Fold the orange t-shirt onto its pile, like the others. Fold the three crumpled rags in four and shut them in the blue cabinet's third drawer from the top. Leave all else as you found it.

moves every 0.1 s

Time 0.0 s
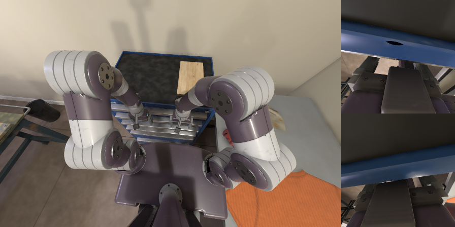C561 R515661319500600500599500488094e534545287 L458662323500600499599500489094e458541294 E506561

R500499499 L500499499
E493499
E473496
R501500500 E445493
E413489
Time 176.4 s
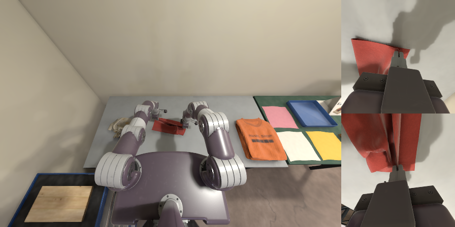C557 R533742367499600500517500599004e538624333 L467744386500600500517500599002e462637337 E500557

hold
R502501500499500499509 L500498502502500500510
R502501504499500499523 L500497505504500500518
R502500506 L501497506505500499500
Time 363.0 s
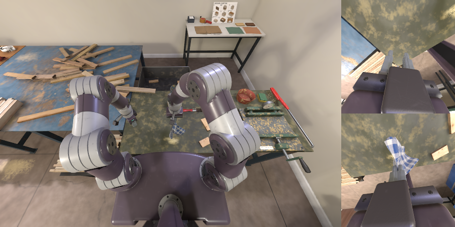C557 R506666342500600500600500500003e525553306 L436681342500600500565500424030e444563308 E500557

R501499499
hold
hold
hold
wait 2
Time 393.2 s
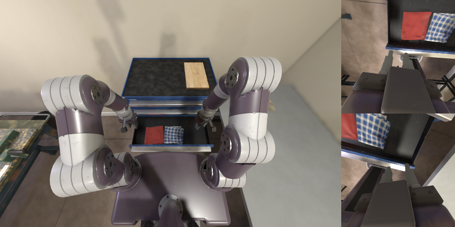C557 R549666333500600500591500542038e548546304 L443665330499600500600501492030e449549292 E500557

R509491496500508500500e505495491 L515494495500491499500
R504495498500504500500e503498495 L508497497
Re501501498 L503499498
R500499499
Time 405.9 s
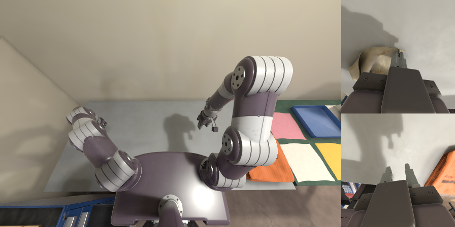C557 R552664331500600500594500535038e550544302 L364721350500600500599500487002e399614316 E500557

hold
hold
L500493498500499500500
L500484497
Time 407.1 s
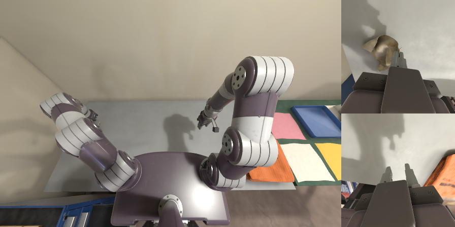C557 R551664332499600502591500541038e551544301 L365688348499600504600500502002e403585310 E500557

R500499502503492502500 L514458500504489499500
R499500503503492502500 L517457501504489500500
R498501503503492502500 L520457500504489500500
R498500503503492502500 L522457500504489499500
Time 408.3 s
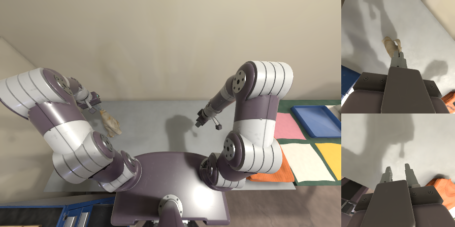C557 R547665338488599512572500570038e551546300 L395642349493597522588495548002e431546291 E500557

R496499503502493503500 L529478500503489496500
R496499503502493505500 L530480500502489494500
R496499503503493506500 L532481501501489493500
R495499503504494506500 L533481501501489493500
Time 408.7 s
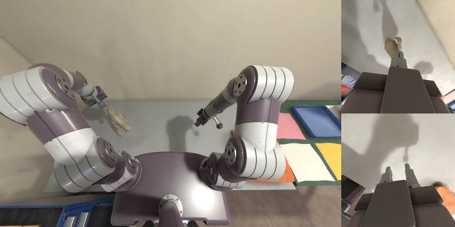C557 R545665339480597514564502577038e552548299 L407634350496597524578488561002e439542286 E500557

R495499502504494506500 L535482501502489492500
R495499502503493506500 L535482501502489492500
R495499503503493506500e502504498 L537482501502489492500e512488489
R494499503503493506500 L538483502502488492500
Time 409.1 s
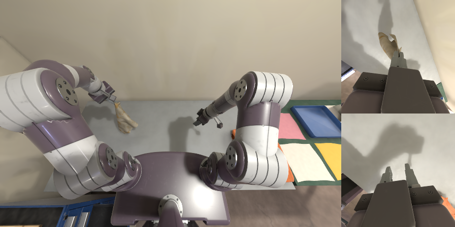C557 R543666341470594516556503583038e554551298 L422627351502596527565479573002e445539281 E500557

R494498503503494506500 L539484502502488492500
R495499502503494506500 L540485502501489492500
R495498502504493505500 L542484502501489492500
R494498502504493505500 L543486503502489492500
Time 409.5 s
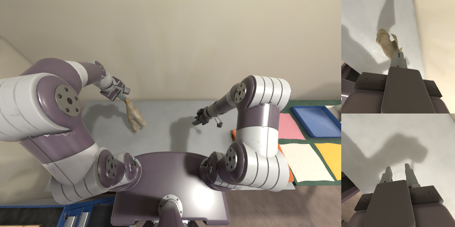C557 R540665342462591517547503588038e555554297 L438621352506595529549471582002e450536275 E500557

R493499503503494506500 L544487503502489492500
R493499503503494506500 L544488503502489492500
R494498503503494506500 L545489504501489492500
R494498502503493506500 L546490504501489492500
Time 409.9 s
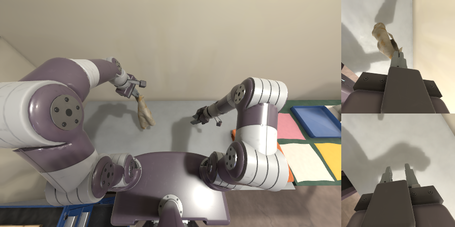C557 R538665344454587517540503592038e556556298 L454618354510594533534466588002e453535272 E500557

R493499502503493506500 L548491504502488492500
R493499502504494506500 L549492503502488492500
R493499502503494505500 L548494503502489492500
R493498502503494505500 L545495503502490493500
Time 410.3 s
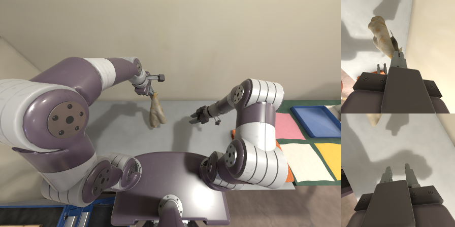C557 R535665345445582516530501595038e558559300 L474615356513592537515461591002e455534271 E500557

R495498501503495504500 L537497503501492494500
R496499500502497503500 L528498502501494495500
R497499500501498502500 L515498501
R499499499
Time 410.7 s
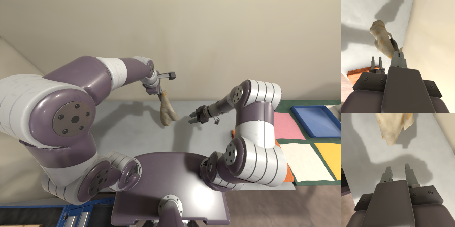C557 R533664346440579515525500597038e558561301 L486614357515591540505459591002e457535273 E500557

L500499499
hold
hold
hold
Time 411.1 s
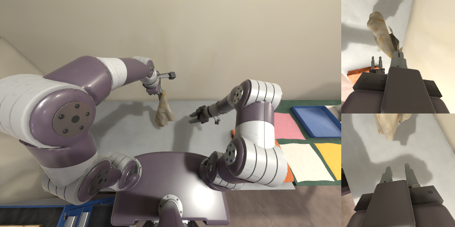C557 R533664346440579515525500597038e558561301 L486614357515591540505459591002e457535273 E500557

R499499499
hold
hold
hold
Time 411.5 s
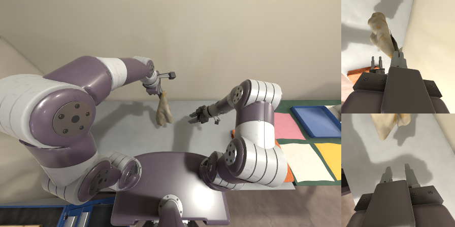C557 R533664346440579515525500597038e558561301 L486614357515591540505459591002e457535273 E500557

hold
hold
hold
hold
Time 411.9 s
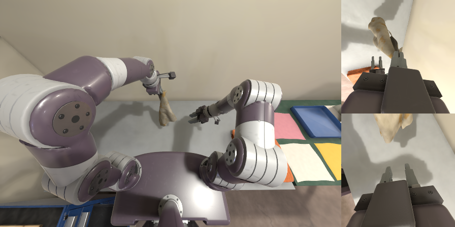C557 R533664346440579515525500597038e558561301 L486614357515591540505459591002e457535273 E500557

hold
hold
hold
hold
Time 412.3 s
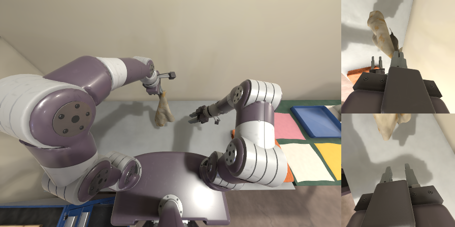C557 R533664346440579515525500597038e558561301 L486614357515591540505459591002e457535273 E500557

hold
hold
hold
hold
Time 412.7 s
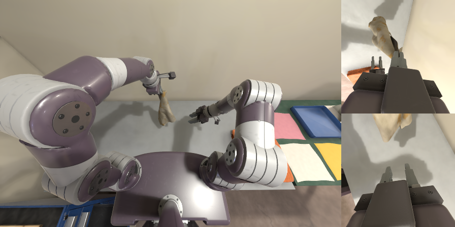C557 R533664346440579515525500597038e558561301 L486614357515591540505459591002e457535273 E500557

hold
hold
hold
hold
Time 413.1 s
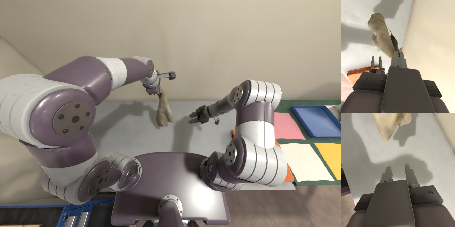C557 R533664346440579515525500597038e558561301 L486614357515591540505459591002e457535273 E500557

hold
hold
hold
hold
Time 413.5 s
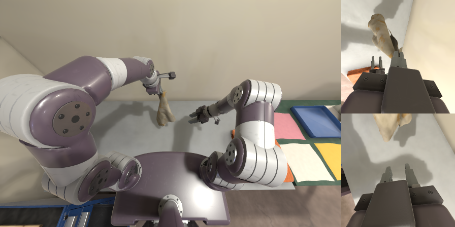C557 R533664346440579515525500597038e558561301 L486614357515591540505459591002e457535273 E500557

hold
hold
hold
hold
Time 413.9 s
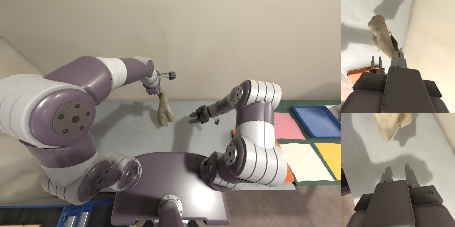C557 R533664346440579515525500597038e558561301 L486614357515591540505459591002e457535273 E500557

hold
hold
hold
hold
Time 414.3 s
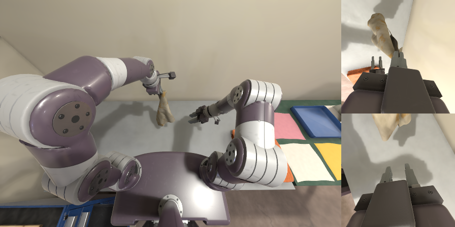C557 R533664346440579515525500597038e558561301 L486614357515591540505459591002e457535273 E500557

hold
R499501499 L500500498500503500500
R499502499 L500502498500506500500
R499503500500499500500 L500504498500509500500
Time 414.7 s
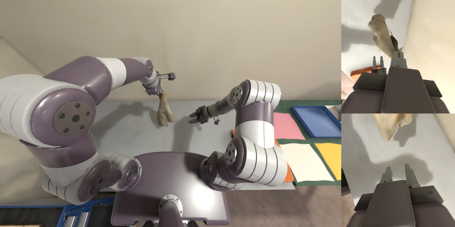C557 R533665346440579515525500597038e558561302 L486615357517591538510460591002e457535273 E500557

R499504501 L501505498500511500500
R499505501500499500500 L501505497500513500500
R499505501500499500500 L501505497500515500500
R499505500500499500500 L501506497500515500500
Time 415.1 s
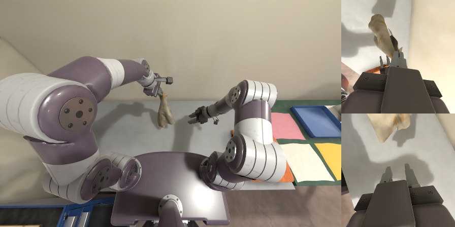C557 R532668346440579514523500597038e559563304 L487617356525591534528460587002e457535275 E500557

R499505500500499500500 L501506497500514500500
R499505501500499500500 L501506496500515500500
R499505501500499500500 L501506496500515500500
R499505500500499500500 L501505497501515500500
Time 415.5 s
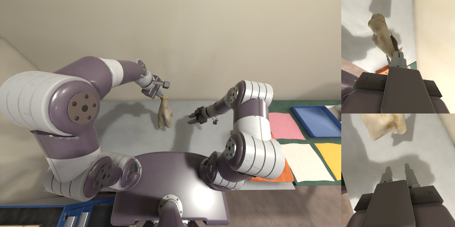C557 R532670347439579513521501598038e559565306 L487620355531591528546460579002e457536278 E500557

R499505500500499500500 L501505497501514500500
R499505501501498500500 L500506496500514500500
R499505501 L500506496500515500500
R499505500500499499500 L500506497500515500500
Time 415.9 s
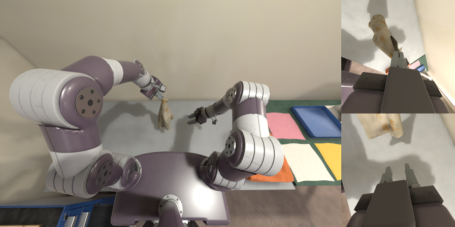C557 R532673348439578512519500598038e559567307 L488623354537591521561459568002e456537281 E500557

R499505500 L500506496500515500500
R500505501500499500500 L500506495500515500500
R500506501 L501505496500514500500
R499505500500499500500 L500506496500514500500
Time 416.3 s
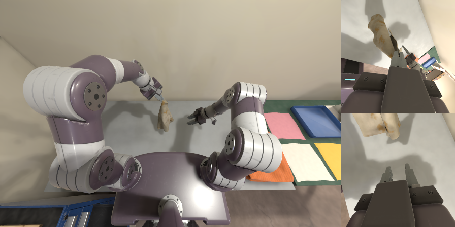C557 R532675348439579511518500598038e559570309 L488626353540591512574460553002e456539285 E500557

R499504500 L500506496500513500500
R499503500500499500500 L500504497500510500500
R500502500 L500502497500507500500
R500501500 L500500498500504500500
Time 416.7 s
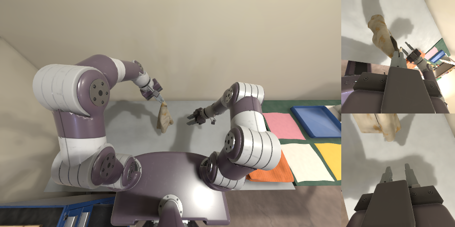C557 R531677349439579510517501599038e559571310 L488628352542591507581459543002e456540288 E500557

hold
hold
hold
hold
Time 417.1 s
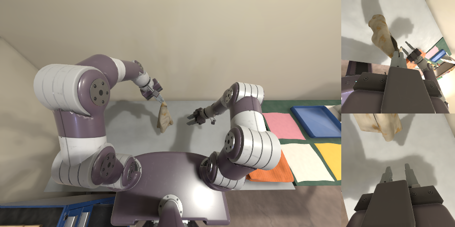C557 R531677349439579510517501599038e559571311 L488628352542591506581460542002e456540288 E500557

hold
hold
hold
hold
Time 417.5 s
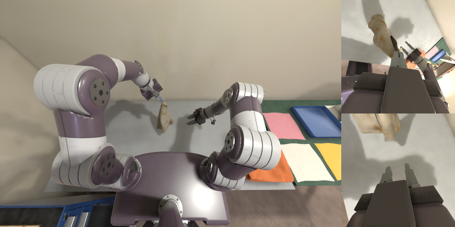C557 R531677349439579510517501599038e559571311 L488628352542591506581460542002e456540288 E500557

hold
hold
hold
hold
R499499499 L499500499501503501500
